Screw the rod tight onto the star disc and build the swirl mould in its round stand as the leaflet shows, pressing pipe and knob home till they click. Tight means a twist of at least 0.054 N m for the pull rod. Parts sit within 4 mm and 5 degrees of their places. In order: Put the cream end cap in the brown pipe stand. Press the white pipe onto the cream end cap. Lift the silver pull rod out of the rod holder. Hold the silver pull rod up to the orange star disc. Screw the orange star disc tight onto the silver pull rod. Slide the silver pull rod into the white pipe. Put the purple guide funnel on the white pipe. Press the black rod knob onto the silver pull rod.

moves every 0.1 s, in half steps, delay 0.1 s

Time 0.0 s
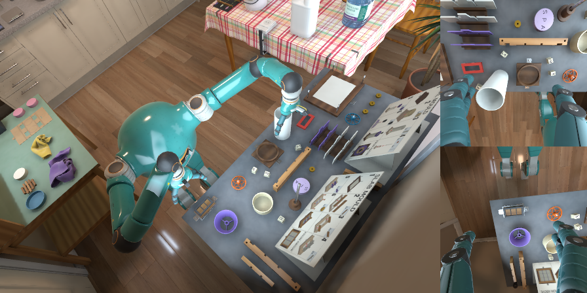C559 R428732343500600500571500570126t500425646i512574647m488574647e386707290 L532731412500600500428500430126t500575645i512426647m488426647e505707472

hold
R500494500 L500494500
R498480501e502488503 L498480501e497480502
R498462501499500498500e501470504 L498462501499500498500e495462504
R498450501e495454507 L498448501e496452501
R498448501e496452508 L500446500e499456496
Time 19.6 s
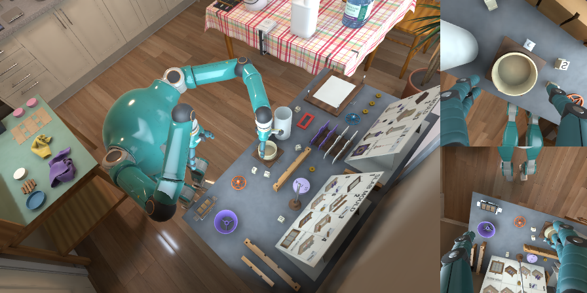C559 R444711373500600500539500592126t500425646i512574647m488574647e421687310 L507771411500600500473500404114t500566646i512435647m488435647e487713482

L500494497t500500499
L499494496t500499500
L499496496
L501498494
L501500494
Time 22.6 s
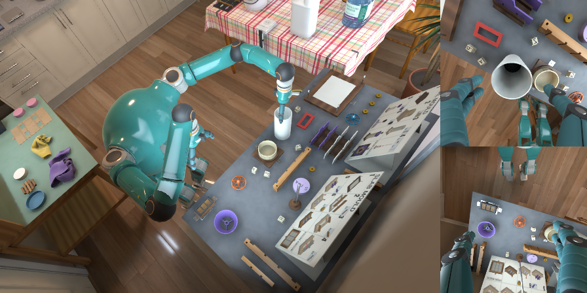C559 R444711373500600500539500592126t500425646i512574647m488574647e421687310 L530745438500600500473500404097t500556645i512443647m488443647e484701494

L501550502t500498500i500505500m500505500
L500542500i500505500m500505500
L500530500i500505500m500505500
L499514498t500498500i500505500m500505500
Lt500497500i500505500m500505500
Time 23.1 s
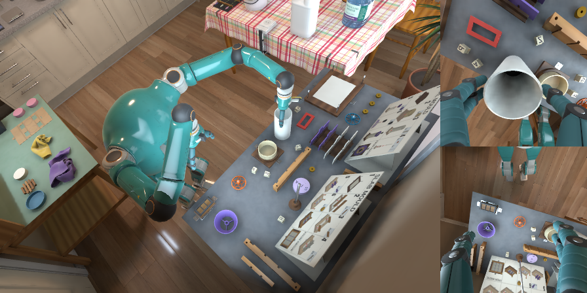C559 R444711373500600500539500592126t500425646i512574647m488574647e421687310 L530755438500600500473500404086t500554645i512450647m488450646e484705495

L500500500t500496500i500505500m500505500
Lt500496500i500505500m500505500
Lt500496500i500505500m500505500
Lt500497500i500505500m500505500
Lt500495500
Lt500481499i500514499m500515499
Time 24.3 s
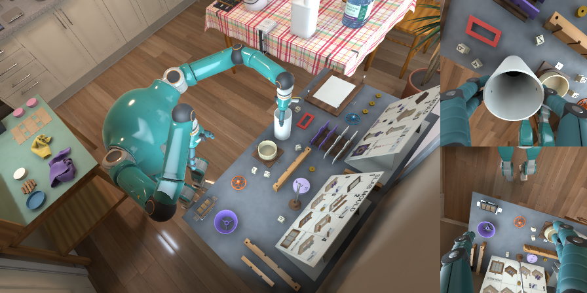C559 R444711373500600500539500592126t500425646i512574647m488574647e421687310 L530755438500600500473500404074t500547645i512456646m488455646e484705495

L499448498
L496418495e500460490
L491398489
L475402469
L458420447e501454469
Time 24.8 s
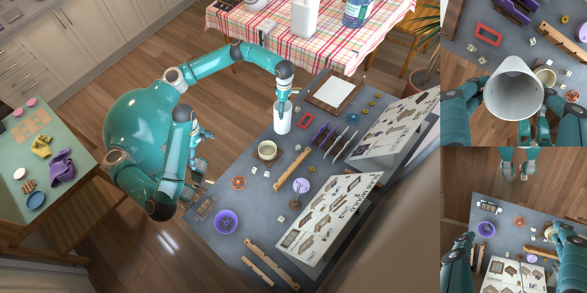C559 R444711373500600500539500592126t500425646i512574647m488574647e421687310 L526732433500600500473499404074t500547645i512456646m488455646e484696491

L443450428e501460466
L434478417e501466463
L432508414e505482458
L437522420e506494459
L454538445e508512471
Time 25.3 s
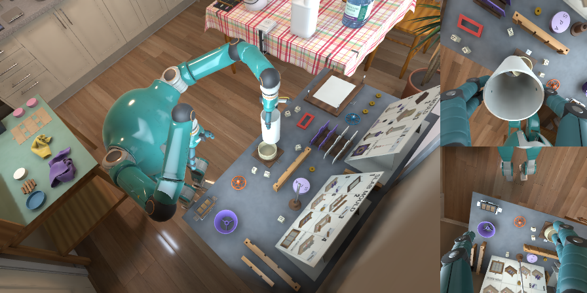C559 R444711373500600500539500592126t500425646i512574647m488574647e421687310 L509731412500600500473500404074t500547645i512456646m488455646e485689481

L475540471
L491526489
hold
hold
hold
L506508501
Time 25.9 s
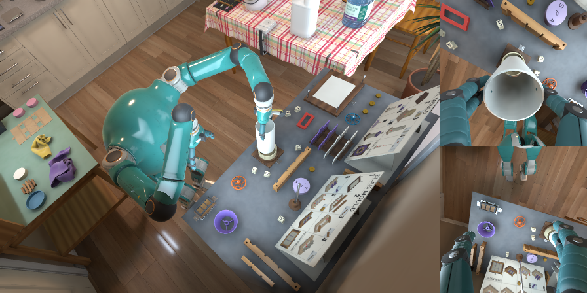C559 R444711373500600500539500592126t500425646i512574647m488574647e421687310 L508736409500600500473500404074t500547645i512456646m488455646e486692479

L510516500
L507526499
L502532499
L499540498
L500540500
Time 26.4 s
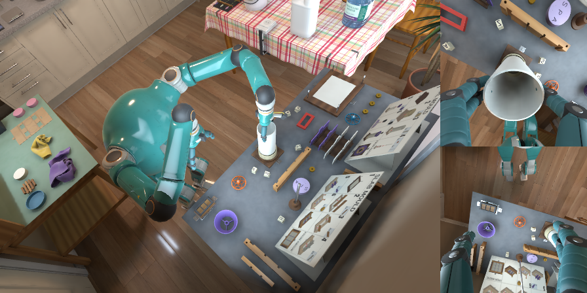C559 R444711373500600500539500592126t500425646i512574647m488574647e421687310 L509742409500600500473500404074t500547645i512456646m488455646e487695479

L498534501
L500526500
L500522500
L500518500
L500512500
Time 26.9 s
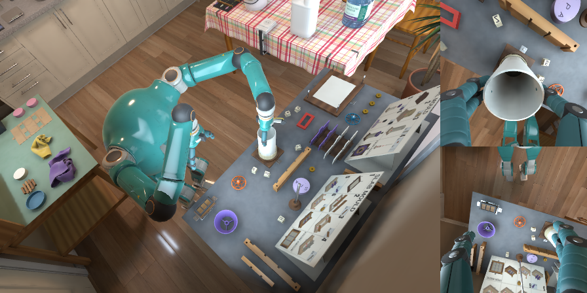C559 R444711373500600500539500592126t500425646i512574647m488574647e421687310 L509751409500600500473500404074t500547645i512456646m488455646e487699480

L498514501
hold
L500510500
L500500500
L500488500
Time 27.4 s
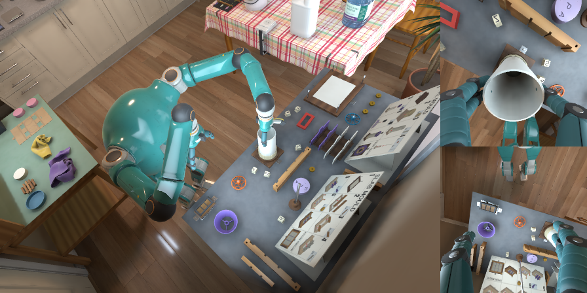C559 R444711373500600500539500592126t500425646i512574647m488574647e421687310 L509751409500600500473500404074t500546645i512456646m488455646e487699480

L500480500
L500474500
hold
L500492500
hold
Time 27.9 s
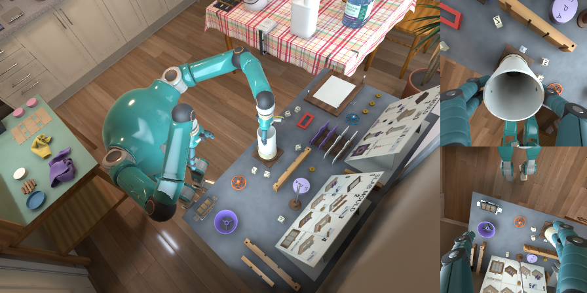C559 R444711373500600500539500592126t500425646i512574647m488574647e421687310 L509747409500600500473500404074t500546645i512456646m488456646e487697480

hold
hold
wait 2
L500506500
L500514500
L498516501
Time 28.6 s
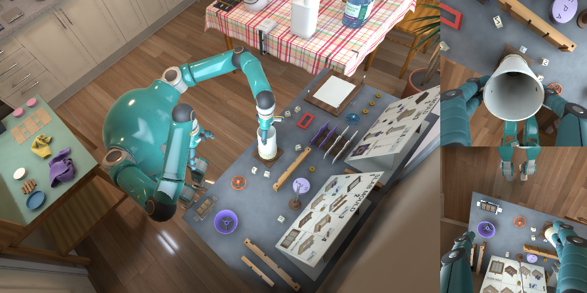C559 R444711373500600500539500592126t500425646i512574647m488574647e421687310 L509748409500600500473500404073t500546645i512456646m488456646e487698480

L499510498
L500504500
hold
hold
hold
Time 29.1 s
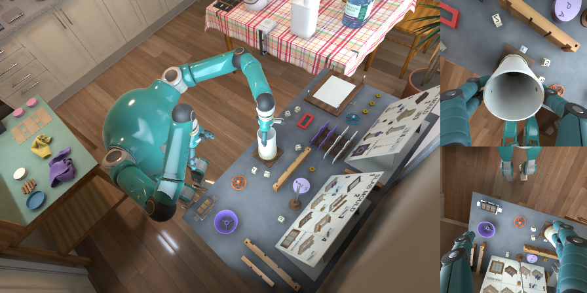C559 R444711373500600500539500592126t500425646i512574647m488574647e421687310 L509751409500600500473500404073t500546645i512456646m488456646e487699480

L499500498t500471495i500525496m500526496
Lt500489500i500510500m500510500
Lt500501500i500499500m500499500
Lt500502500i500498500m500498500
Lt500502500i500497500m500497500
Lt500503500i500496500m500496500
Lt500508500i500491500m500492500
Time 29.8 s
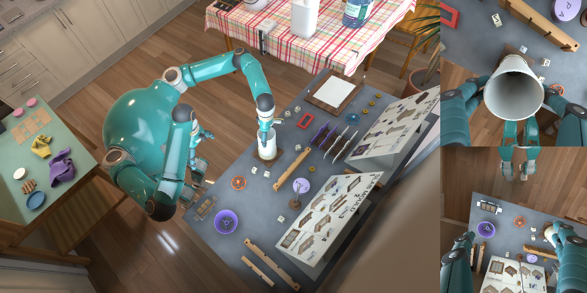C559 R444711373500600500539500592126t500425646i512574647m488574647e421687310 L509751409500600500473500404080t500550645i512453647m488453647e487699480

Li500493500
Lt500504500
hold
hold
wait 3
Rt500507500i500493500m500493500 L501474502
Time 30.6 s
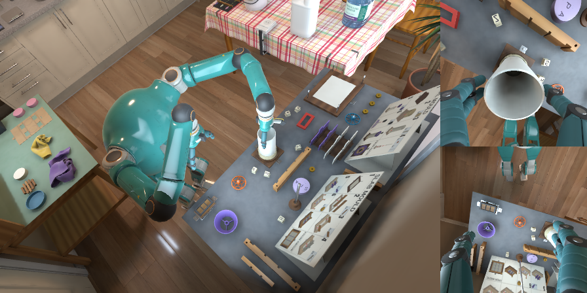C559 R444711373500600500539500592126t500425646i512573647m488574647e421687310 L509750409500600500473500404093t500556645i512446647m488445647e487699480

R503502498503502500500t500512500i500488500m500488500 L498446504
R524512481517516502500t500511500i500489500m500489500e476512470 L478426517
R547524463534530504500t500509499i500490499m500490499 L456424535
R567534447551544506500t500507500i500489500m500489500 L436448551
R583544437561552506500t500506500i500489500m500489500 L422482562
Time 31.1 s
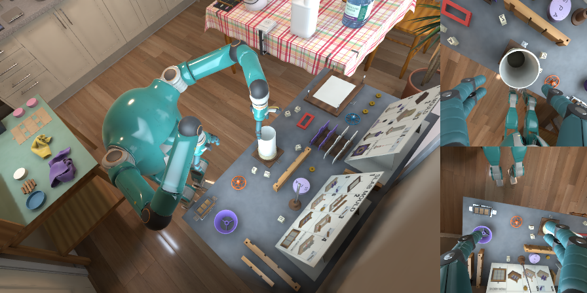C559 R453716367499597524557481580100t500440646i512557647m488557647e414695300 L500735416500600500473500404093t500556645i512446647m488445647e484691487

R587546433563556506500t500506500i500488500m500488500 L415498567
R586546434565558505500t500507500i500489500m500489500 L412504572e465484579
R586548437565558505500t500507500i500489500m500489500e447580465 L407506576
R586548437563558506500t500508500i500488500m500488500e453576476 L406504575
R584544439563558506500t500508500i500488500m500488500e460576488 L418504567
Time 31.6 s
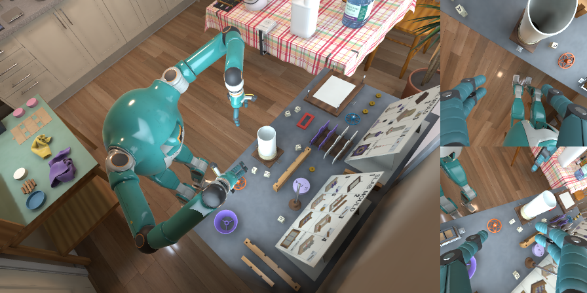C559 R478727351520567571587455518074t500450646i512541647m488541647e400718289 L476735435501600500473500404093t500556645i512446647m488445647e474687509

R585550440565558505500t500509500i500488500m500488500e468584498 L434506558
R585548443565558505500t500509500i500488500m500488500 L456504538
R583552444563556506500t500509500i500488500m500488500 L476504521
R584548449563556506500t500511500i500489500m500489500 L487502516
R585544456561554506500t500512500i500494500m500494500 L491502517
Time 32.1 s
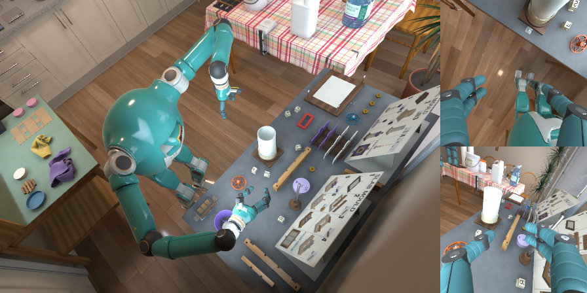C559 R504740334562519576578476442040t500465646i512522647m488522647e394740292 L465736445500600500473500404093t500556645i512446647m488445647e466685519

R581536474555550505500t500512500i500495500m500495500 L495502522
R576526493547544504500t500513500 L503504526
R566516509531528501500t500508498i500492498m500492498e527530534 L534508530
R553508519516514500500t500503500i500499500m500499500e535510528 L572510530
R531502516t500502500i500501500m500501500 L603510520
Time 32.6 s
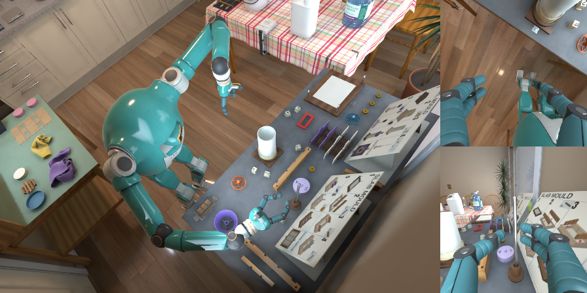C559 R522745333581500559559500419021t500478645i512516646m488516646e399752302 L474738452499600500473500404093t500556645i512446647m488445647e460686525

L614510512
Rt500502500 L599508506500500497500
L572506504
R500498503 L537504501
hold
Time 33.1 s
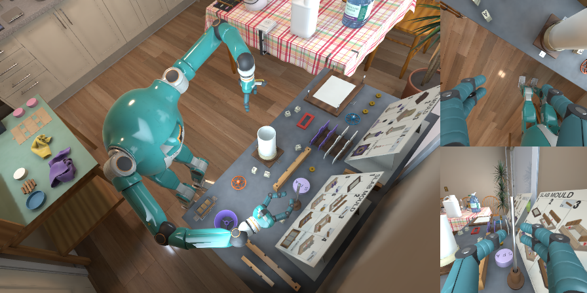C559 R522745333581500559559500419022t500480646i512519647m488519647e400752303 L494739454500600500473500404093t500556645i512446647m488445647e465689522

L500500500
hold
R501500502
R513498510
R525496521
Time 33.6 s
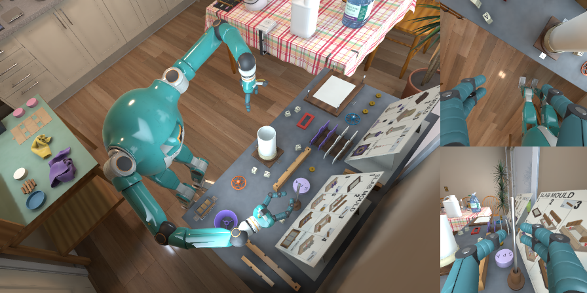C559 R523745334581500559559500419022t500480646i512519647m488519647e401752303 L494739454500600500473500404093t500556645i512446647m488445647e465689522

R534496530
R536498530
R534498524
R526500517
R517500512
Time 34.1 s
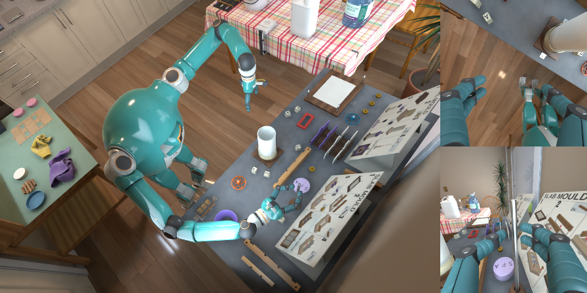C559 R532744341581500559559500419022t500480646i512519647m488519647e410750309 L494739454500600500473500404093t500556645i512446647m488445647e465689522

R511500507
R504500502
hold
hold
R499500498t500504500i500496500m500496500
R496500498t500505500i500495500m500495500
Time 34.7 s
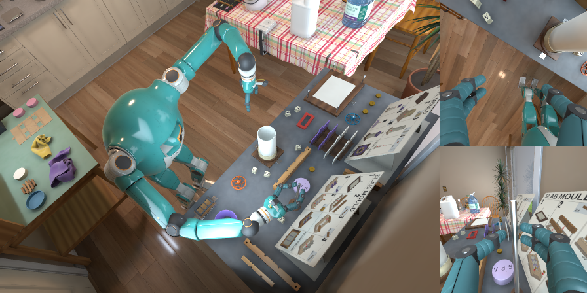C559 R533744342581500559559500419021t500480646i512519647m488519647e411750310 L494739454500600500473500404093t500556645i512446647m488445647e465689522

R496500498t500505500i500495500m500495500
Rt500505500i500495500m500495500
Rt500505500i500495500m500495500
Rt500505500i500495500m500495500
Rt500505500i500495500m500495500
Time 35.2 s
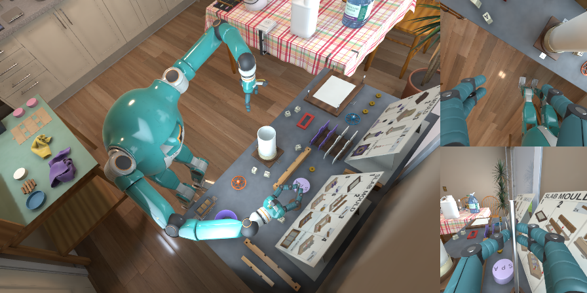C559 R533744341581500559559500419007t500487646i512511647m488511647e411750310 L494739454500600500473500404093t500556645i512446647m488445647e465689522

Rt500506497i500495498m500495498
Rt500518490i500486493m500486493
Rt500529482i500477488m500477488
Rt500531480i500476487m500476487
Ri500475487m500475487
hold
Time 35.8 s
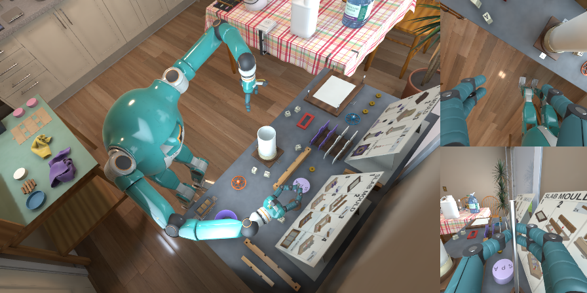C559 R533744341581500559559500419003t500490644i512510646m488510646e411750310 L494739454500600500473500404093t500556645i512446647m488445647e465689522

Rt500529482
R500496500
R500474500
R499444498
R491410502500494500500e504448469
R478392505500486500500e501438463
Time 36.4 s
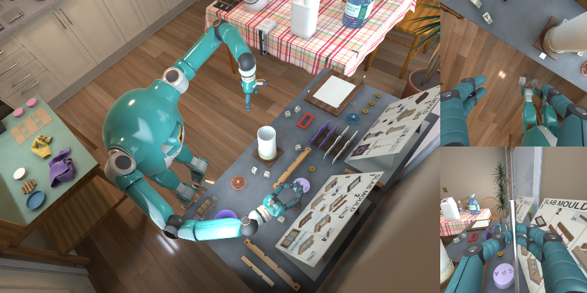C559 R532733342580500560560500420002t500490644i512510646m488510646e411744306 L494739454500600500473500404093t500556645i512446647m488445647e465689522

R443406512500480500500e478456456
R409440521500476500500e450484453
R389468527500474500500e433502454
R381488530500474500500e428514460
R378500530500472500500e427518466
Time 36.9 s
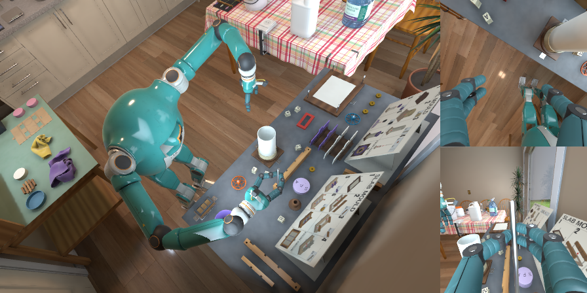C559 R508718347566501576576500434002t500490644i512510646m488510646e398739294 L494739454500600500473500404093t500556645i512446647m488445647e465689522

R377500531502472499500e429516472
R377502531502472499500
R380504532500472500500
R386524530500472500500
R397544525502474499500
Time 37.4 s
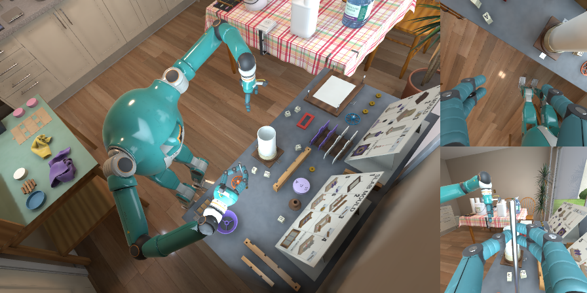C559 R475720356545501589589500455002t500490644i512510646m488510646e379744288 L494739454500600500473500404093t500556645i512446647m488445647e465689522

R431556516503480500500e455534505
R465554507502488499500
R487536503500494500500
hold
hold
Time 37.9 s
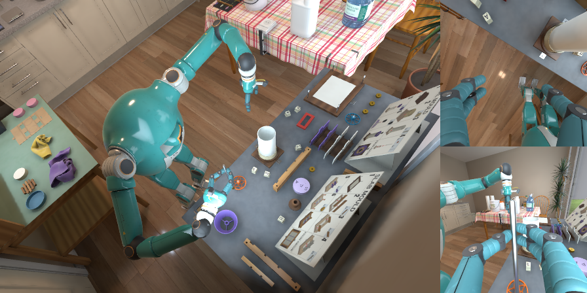C559 R465731358537500593593500463002t500490644i512510646m488510646e372750289 L494739454500600500473500404093t500556645i512446647m488445647e465689522

hold
R509502518497500500500
R515506539496500501500
R520512551496500501500
R520518551
R515518542
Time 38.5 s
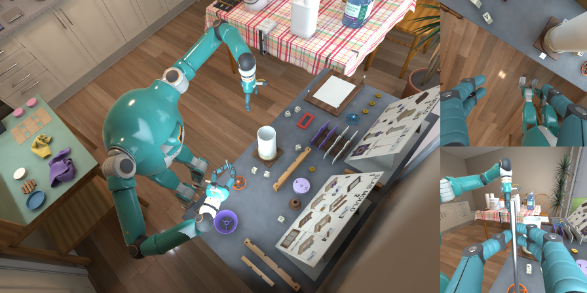C559 R468733366536503593593499464002t500490644i512510646m488510646e378751291 L494739454500600500473500404093t500556645i512446647m488445647e465689522

R511516530
R505514516t500528483i500475486m500475486
R501512504
R499510498
R499510498
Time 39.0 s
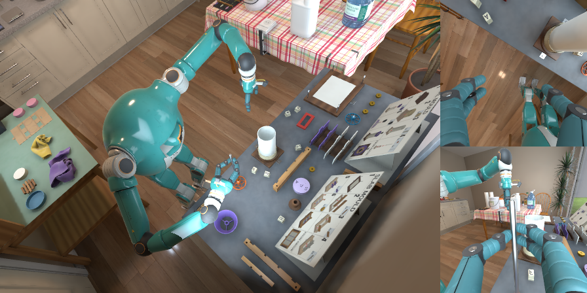C559 R470737372536503593593499464002t500490644i512510646m488510646e379753293 L494739454500600500473500404093t500556645i512446647m488445647e465689522

R500508500
R500508500
R500506500
hold
hold
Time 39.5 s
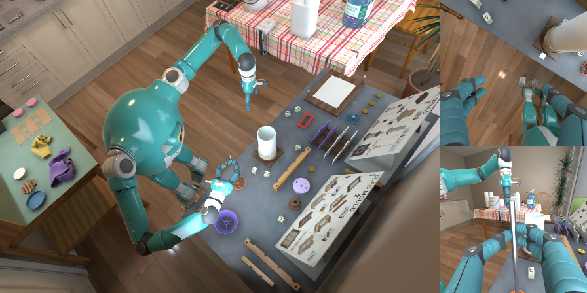C559 R470739372536503593593499464002t500490644i512510646m488510646e379754294 L494739454500600500473500404093t500556645i512446647m488445647e465689522

R500504500
R500508500500502500500
R500508500500506500500
R498506501500512500500e481494492
R498506501500524500500
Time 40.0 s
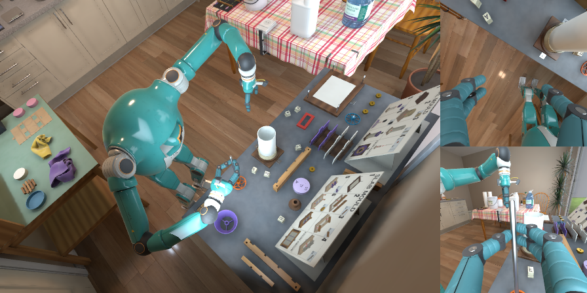C559 R470739372543502590590499457002t500490644i512510646m488510646e377754293 L494739454500600500473500404093t500556645i512446647m488445647e465689522

R497506502498534501500
R497506502498538501500
R498508504498538501500
R499508506500530500500
R497506505500522500500
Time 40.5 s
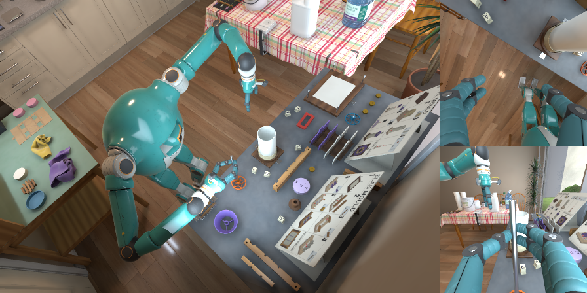C559 R470739373568502573573499432002t500490644i512510646m488510646e370742285 L493739454500600500473500404093t500556645i512446647m488445647e465689522

R496502508500516500500e526388469
R497504500500518500500e529390479
R499504493500520500500
R499502493500520500500
R500502497500514500500
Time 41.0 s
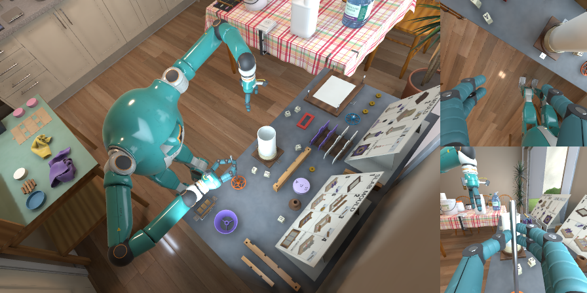C559 R470740372578502562562500422002t500490644i512510646m488510646e376720281 L494739454500600500473500404093t500556645i512446647m488445647e465689522

hold
hold
R500488500 L482504484497496510500t500496501i500503500m500503500
R500468500 L461508467495490522500t500493501i500502500m500502500
R502438499500496500500 L435512450492484535500t500489500i500505500m500505500
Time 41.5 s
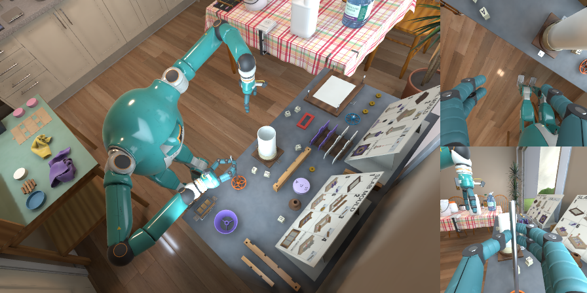C559 R470735372580502560560500420002t500490644i512510646m488510646e377716281 L488740449490599497478495403087t500552646i512448647m488447647e466690520

R503416498500492500500 L412512437492480547500t500499500i500501500m500501500e526510472
R506396498500488500500 L398504433495478555500t500496500i500505500m500505500e530510466
R510384500500486500500 L397492434500476558500t500504500i500499500m500501500
R517378499502484499500 L396480440506476562500t500503500i500499500m500499500
R523382497503482500500 L397472447511476565500m500499500
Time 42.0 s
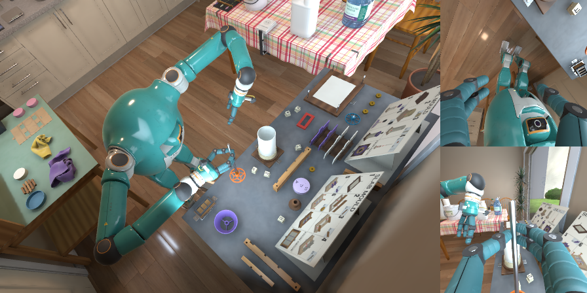C559 R472709372572502569569499428002t500490644i512510646m488510646e374701281 L462739433448585489502489401083t500550646i512450647m488450647e474693511

R532382495500482500500 L400460451518478568500m500499500
R536382497502482499500e544494511 L406450455523480568500
R537382499502484499500e557506514 L415440460528484567500e525518457
R537386496502484499500e565502517 L424432466532488566500e520514458
R535384495502484499500e568490525 L435424473537494565500e520518458
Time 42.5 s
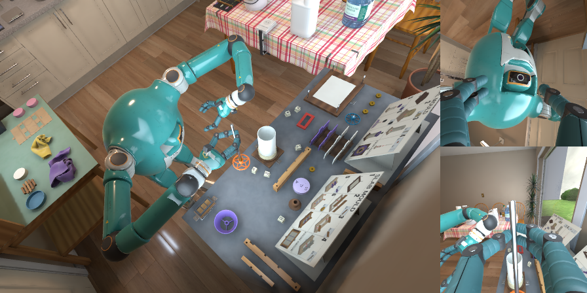C559 R482674371559501581581500441002t500490644i512509646m488510646e386699284 L435722421407537493517523404086t500552646i512449647m488449647e481698500

R528382500502484499500e573484531 L447422475539498566500e518518458
R518382506501484502500 L459420477542502566500
R506382513503484500500 L468418479544506562500
R488384520502484499500e554462539 L482418481546514561500
R473386527502482499500 L495416481546520561500
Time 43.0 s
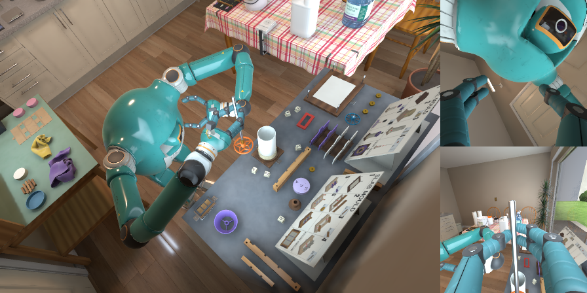C559 R483643375545501589589500455002t500490644i512509646m488510646e404691294 L426698415402480503485562423086t500552646i512449647m488449647e486704489

R462392530502484499500 L507420479547524560500e510518459
R455392533502484499500 L517424479549528558500e507514461
R451394534502484499500e530446548 L528428478548534557500e506518459
R451396534502482499500 L539434475545538556500e506522459
R453396534503484500500 L548444470545544556500e504524453
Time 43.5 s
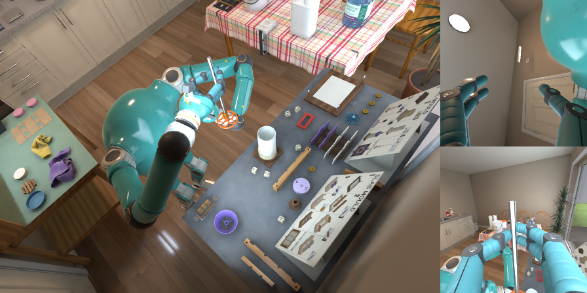C559 R470614384529500596596500471002t500490644i512509646m488510646e412676306 L434677409429431510432565466086t500552646i512449647m488449647e488708477

R453398534500486500500 L555456466543552558500e502528455
R458418531500490500500e514448556 L563468460542558559500e501532453
R467444523 L569478455539562559500e499532457
R486474511 L573484450533562558500e498530458
R492490503502500499500 L568484451528560554500e496520463
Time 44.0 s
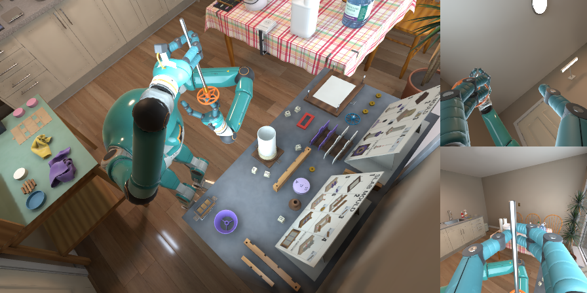C559 R461598390524500597597500476002t500490644i512510646m488509646e414663317 L452669399475404507407526524086t500552646i512449647m488449647e488716465

L553488458519550543500
L538490470512536531500
L519494485506520518500
L505498496502506506500
hold
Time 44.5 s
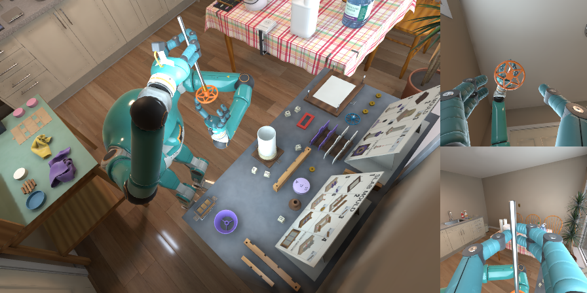C559 R461598390524499597597500476002t500490644i512509646m488510646e414664316 L461667392500400500414500552086t500552646i512449647m488449647e488719460

hold
L504492499500532500500
L509482495500566500500e502480499
Rt500527484i500475486m500474486 L509470495500578500500e502470499
L506464498500578500500e503470500
L504460499500578500500e502472499
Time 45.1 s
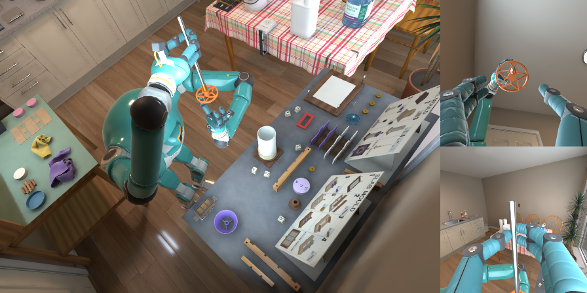C559 R461598390524499597597500476002t500490644i512509646m488509646e414664316 L463662391500400500452500588086t500552646i512449647m488449647e488713460

L502462499500578500500e501474502
L500468500500578500500e500478500
L500480500500574500500e501486502
L500488500500546500500
R500498500 L500494500500516500500
